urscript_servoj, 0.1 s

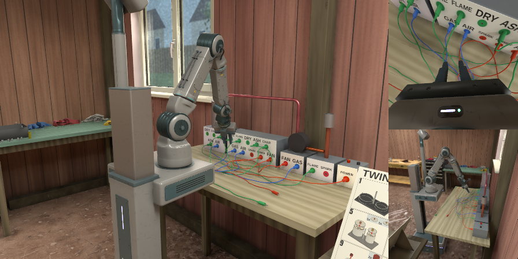R joints 12 26 22 130 18 -4 -35, 536 84 132, 46 18 -87, 37 -93 1, 26. Torso joints 569. Base. Camera -765 -890 522, 71 67 -19, 68 -73 -2
servoj([0.2125, 0.4606, 0.3764, 2.2770, 0.3171, -0.0771, -0.6158])
rq_move(195)
set_torso([0.569])
set_base([0.000, 0.000, 0.0000])

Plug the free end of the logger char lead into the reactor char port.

servoj([0.1461, 0.4988, 0.4173, 2.2280, 0.2726, -0.0455, -0.6423])
